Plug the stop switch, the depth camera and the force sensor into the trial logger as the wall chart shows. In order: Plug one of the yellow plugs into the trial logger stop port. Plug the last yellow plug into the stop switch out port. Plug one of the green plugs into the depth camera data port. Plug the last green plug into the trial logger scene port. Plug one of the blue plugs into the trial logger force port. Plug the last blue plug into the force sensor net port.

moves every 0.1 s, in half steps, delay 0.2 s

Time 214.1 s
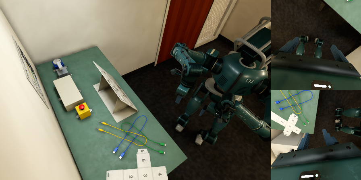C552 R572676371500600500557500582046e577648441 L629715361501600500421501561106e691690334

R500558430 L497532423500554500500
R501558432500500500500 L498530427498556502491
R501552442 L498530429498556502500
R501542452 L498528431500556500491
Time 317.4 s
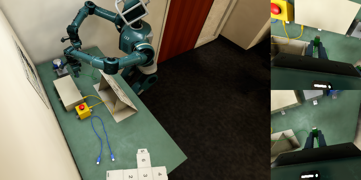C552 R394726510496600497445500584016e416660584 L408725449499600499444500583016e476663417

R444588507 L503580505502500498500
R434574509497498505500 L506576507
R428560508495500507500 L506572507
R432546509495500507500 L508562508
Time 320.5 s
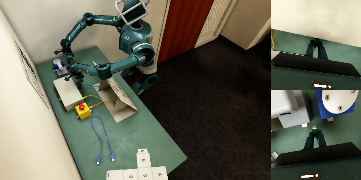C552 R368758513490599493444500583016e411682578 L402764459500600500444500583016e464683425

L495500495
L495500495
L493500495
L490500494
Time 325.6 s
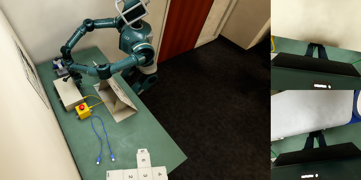C552 R370765500491599494444500583016e413688565 L400764458499600500444500583016e463685426

R487502489
R500502498500500500500 L500502498500500500500
R500502498498500502500
hold
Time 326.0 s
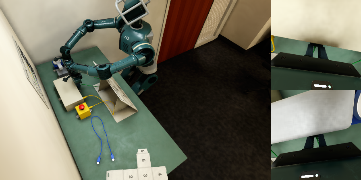C552 R370764500492600495444500583016e413689564 L400764458499600500444499583016e463685426

R499502496498500500500 L500502498
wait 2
R502502498498500500500
R504502499
hold
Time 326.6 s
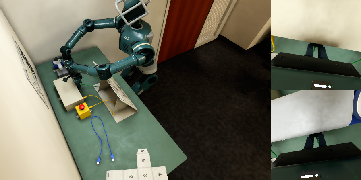C552 R370765500491599494444500583016e413688565 L400764458499600500444499583016e463685425

hold
hold
R500500500500500500500
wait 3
R500500500500500500515 L500502498500500500515
hold
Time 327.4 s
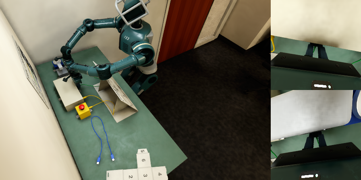C552 R370765500489599493444500583016e413688565 L400764458499600500444499583016e463685425

hold
hold
R500492500 L500492502
R502474500500498500500 L500474502500498500500
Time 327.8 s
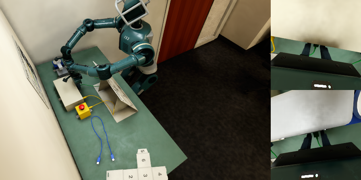C552 R370765500489599493444500583031e413688566 L400764457499600500444499583031e463685425

R502450502500494500503 L498456500500488500503
R499426504500488500500 L498448500498472500500
R494408508500482498503 L496446501498458500500
R490398510500474498500e501450514 L496450501498452502500
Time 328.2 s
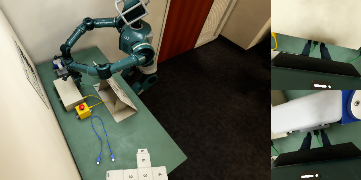C552 R370759500490599493443500582034e412685567 L399759457499600500441499581034e464682425

R488396511500470500504e505446513 L496454501498450502505
R488396511500468500500 L496456499498448500500
R488398511500470500503 L496458499498448500500e498472509
R488400511500470500500 L496458501498448500500e498468511
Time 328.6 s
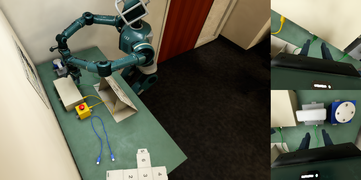C552 R368738502491599491429500571041e413675570 L399748457498600498417499556039e464676425

R492408508500474500500 L496456501496450501505
R492424508500480500500 L496456501498452500500
R493440506502486500500 L496458501498454498500
R495456505502490500500 L496462499498460498500
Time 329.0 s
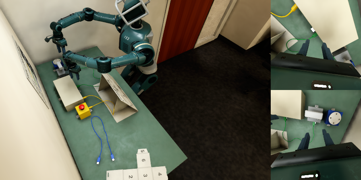C552 R366716504494599489416500554044e414667570 L398739457499600495402500521044e464670427

R497470503500494500505 L496468501498470500500
R498486502 L498474500498478500500
L498480500500486500505
R500500500500500500497 L500490500500494500500
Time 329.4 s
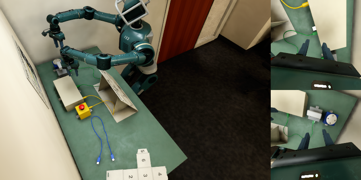C552 R365706505495599489412500547044e415663568 L397731457501600494400500493044e464666429

hold
L500500500500500500497
hold
hold
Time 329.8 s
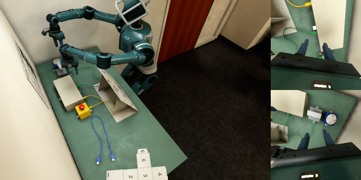C552 R365705505495599489411500546046e416663568 L397728458501600493401500484049e464665430

hold
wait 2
B500502501
B499505501
R500500498 B498507501
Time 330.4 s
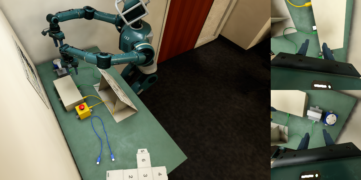C552 R365705505495599489411500546046e416663568 L397728458501600493401500484046e464665430

B498510502
L500500500 B498512503
B497515503
B496517504
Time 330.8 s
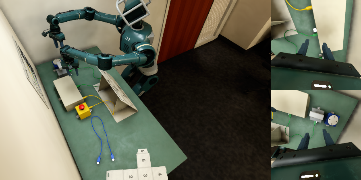C552 R366705501495599489411501546046e417663565 L399728454501600493401500484046e466665427

B496519504
B496521505
B495524505
B495526506
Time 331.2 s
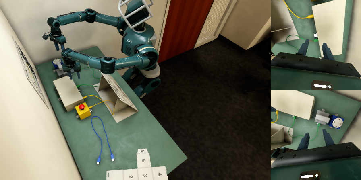C552 R371705493495599489411500545046e420663557 L404728446501600493402500483046e471665420

B494528506
B494529506
B494531507
B493533507
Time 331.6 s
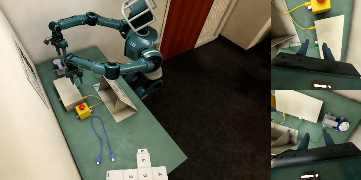C552 R378705480495599489410501543046e426663546 L411728433501600493402500481046e478665409

B493535507
B493535508
B492536508
B492537508
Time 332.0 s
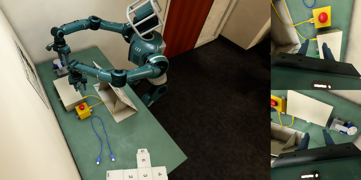C552 R385705466495599489409500542046e433663531 L420728420501600493402500479046e488665396

L500500500 B492539508
B492539509
B491540509
B491540509
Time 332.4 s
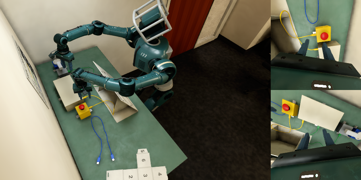C552 R397705446496599489408500539046e441663515 L433728401502600494403500476046e500665381

B492540509
B492540509
B492540508
B492539508
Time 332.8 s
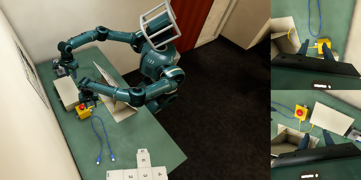C552 R408705427496599489407500536046e451663498 L445728384502600494404500474046e513665365

B492538509
B492538509
B492537508
B492537508
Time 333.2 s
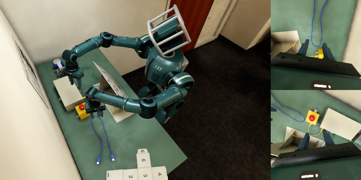C552 R420705410496599488406500534046e461663481 L458728367502600494404500471046e526665350

B493535508
B493534507
B493532507
B493531507
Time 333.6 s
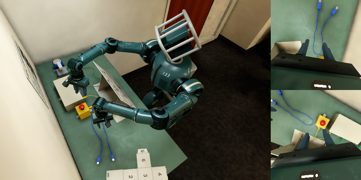C552 R431705393497599488405500532046e470663465 L470728352502600494405500469046e539665336

B494529506
B495527506
B495525505
B495523505
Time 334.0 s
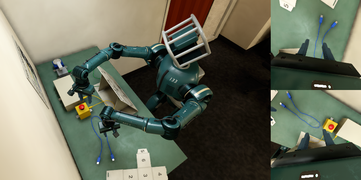C552 R440705382497599488405500530046e479663453 L480728341502600494406500467046e550665325

B496520505
B496518504
B497516503
B497514503
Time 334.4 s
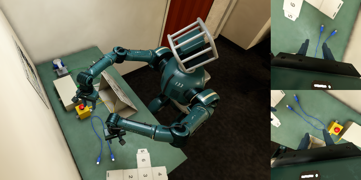C552 R448705371497599488404500528046e485663443 L489728330502600494406500466046e559665316

B498511503
B498509502
B499506501
B499503501
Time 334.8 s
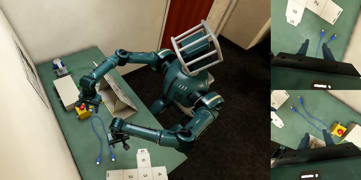C552 R452705365497599488404500528046e489663437 L493728325502600494406500465046e564665312

hold
hold
hold
hold
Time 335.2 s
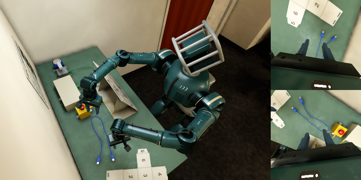C552 R453705364497599488404500527046e490663436 L494728324502600494406500465046e565665310

L492522500
L481546498
L469572497
L460590497
L458600497
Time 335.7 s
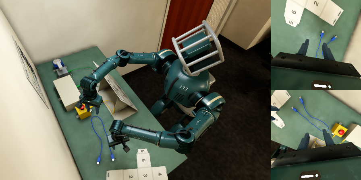C552 R453705364497599488404500527046e490663436 L492733324502600494406500465046e563668311

L460600497e460560542
L469590497e466554541
L479574499
L489556498
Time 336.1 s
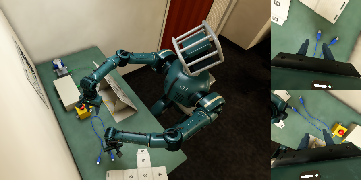C552 R453705364497599488404500527046e490663436 L484753323503600494407501465046e555681319

L496540499
L500520500
hold
hold
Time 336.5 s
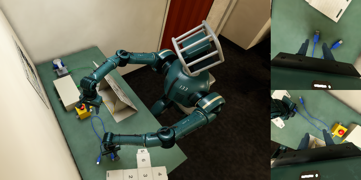C552 R453705364497599488404500527046e490663436 L481766323503600494407500465046e551690324

hold
hold
L500502498500498500496
L502506498
L503510497500498500494
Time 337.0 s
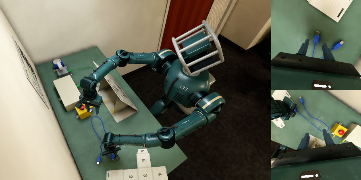C552 R453705364497599488404500527046e490663436 L481767323502600494407500464046e552690324

L503510495
L503510495500498500500
L502510498
L500512500
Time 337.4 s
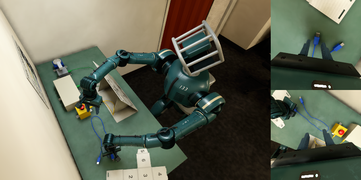C552 R453705364497599488404500527046e490663436 L481769322502600494407500463037e552691323

L500512500
L500510500
L500508500
L500508500
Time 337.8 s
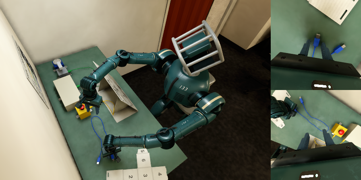C552 R453705364497599488404500527046e490663436 L482771322503600494407500463037e552693324

L500508500
L500508500
L500508500
L500500500
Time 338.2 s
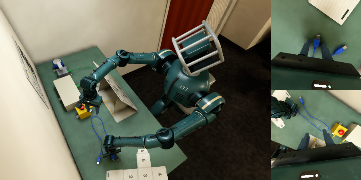C552 R453705364497599488404500527046e490663436 L482773322502600494407500463037e552694324

hold
hold
hold
hold
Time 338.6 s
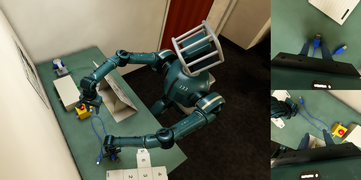C552 R453705364497599488404500527046e490663436 L482773322503600494407500463037e552694324

hold
hold
L500498500500498500463
hold
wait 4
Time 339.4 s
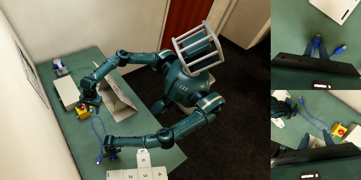C552 R453705364497599488404500527046e490663436 L482772322503600494408500462018e552694324

hold
hold
L504482501
L512462499
L530444495
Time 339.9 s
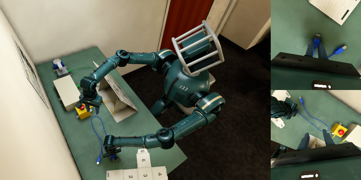C552 R453705364497599488404500527046e490663436 L482772322503600494408500462016e552694324

L550438493
L572444490500502498500
L588458488e571444432
L596470488
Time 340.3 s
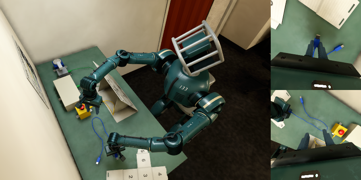C552 R453705364497599488404501527046e490663436 L490760321502600493407499462016e558685315

L598474488502502500500
L596476488
L590478488
L578482490
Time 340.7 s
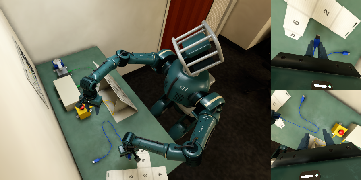C552 R453705364497599488404501527046e490663436 L510754318501600493407499464016e574675301

L564486492500502498500e551482480
L548490493
L534492496
L518496498
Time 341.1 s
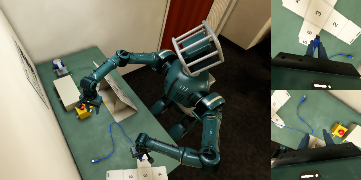C552 R453705364497599488404501527046e490663436 L525750316502600493406499465016e589671293

hold
hold
hold
hold
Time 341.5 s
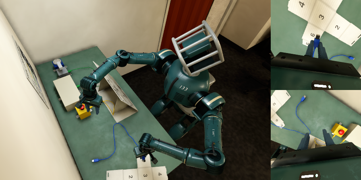C552 R453705364497599488404500527046e490663436 L529749316502600493406500465016e593670292

R499500504 L497500503 B500501501
R496500509 L495500505 B500502502
R494500512500502500500 L494500508 B500503503
R493500514 L490500510500502500500 B500504503
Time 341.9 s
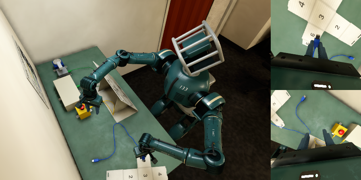C552 R453705364497599488404500527046e490663436 L529749316502600493407500464016e593670292

R490498519500502500500 L487500515 B500505504
R489498523500502500500 L486500518500502500500 B500506505
R487500525500502500500 L484500518500504500500 B500507507
R488500527500502500500 L482500521 B500508507
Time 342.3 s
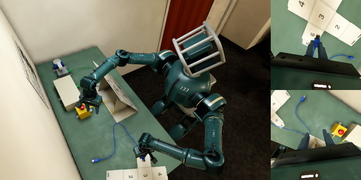C552 R453705364497599488404500528046e490663436 L528749316502600493407500465016e592670291

R486500530500504500500 L480500521500502500500 B500508507
R485500532500504500500 L479500523500504500500 B500509508
R483500535500504500500 L477500526 B500510509
R483500535 L478500528500504500500 B500510509
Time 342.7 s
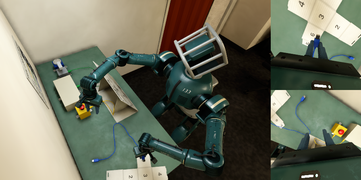C552 R453705365497599488404500528046e489663437 L528749316503600493406500465016e591671290

R482500537500504500500e495492532 L478500528 B500510509
R480500539500504500500e495494532 L476500528500504500500 B500510509
R482500539500504500500 L476500528500504502500 B500511509
R482500539500504500500 L476500528500504502500 B500511510
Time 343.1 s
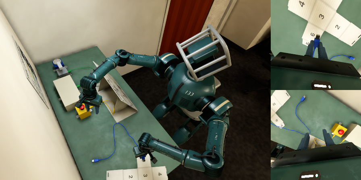C552 R452705365497599488404500528046e489663437 L528749316503600493407500464016e591671289

R482500539500504500500 L476498528500504500500e470494519 B500511510
R482500537500504500500 L476500528500504500500 B500510509
R482500537 L476500528500504500500 B500510509
R483500535500504500500 L477500526500504500500 B500510509
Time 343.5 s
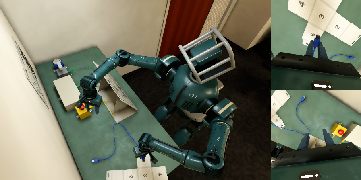C552 R453705364497599488404500528046e490663437 L528749316502600493406500465016e591671289

R485500532 L479500523 B500509508
R485500532502504500500 L481500523500502500500 B500509508
R486500530 L481500523500504500500 B500508507
R487500525500502500500 L484500520 B500507506
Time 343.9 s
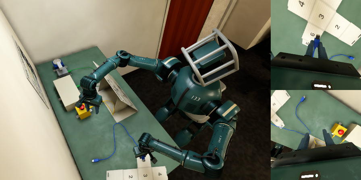C552 R453705365497599488404500528046e491664436 L528749316503600493407500464016e590671288

R489500523500502500500 L486500518500502500500 B500506506
R489500523 L487500515500502500500 B500506505
R493500516500502500500 L490500510 B500505504
R494500512e500496508 L492500508 B500504503
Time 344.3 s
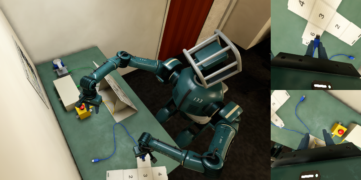C552 R452705365497599488404501528046e491665435 L528749317503600493406500465016e590672288

R496500509e502494508 L494500508500502500500 B500503503
R497500507 L497500505
hold
hold
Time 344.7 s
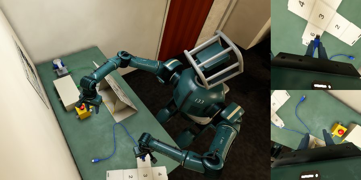C552 R453705365497599488404501527046e492664435 L528749316503600493406500465016e591672288

hold
L500500500
hold
hold
R500500500
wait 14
L498500500
L497500503 B500501502
L497500505
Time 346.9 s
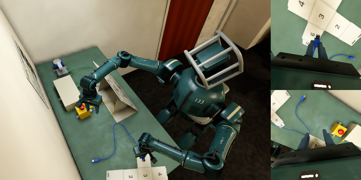C552 R453705365497599488404501527046e492664435 L528749316503600493406500465016e591672288

L498500502
hold
hold
hold
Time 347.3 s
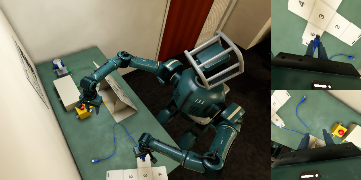C552 R453705364497599488404501527046e492664434 L528749316503600493407500465016e591673288

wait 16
L498500498 B499500500
L493500497 B497500501
L487500495 B493501501
L482500492 B490501502
